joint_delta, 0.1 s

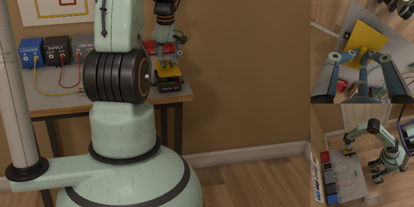R joints 23 20 112 7 39 -118, 393 -170 81, 0 1 -100, 0 100 1, 5, tips 0 -15 146, 6 6 144, -4 6 145. Torso joints 191. Base. Camera -715 4 633, 84 -10 -54, -14 -99 -3

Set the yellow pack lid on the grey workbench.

R490511463489527620531t500532479i469479469m530475467 B500500500
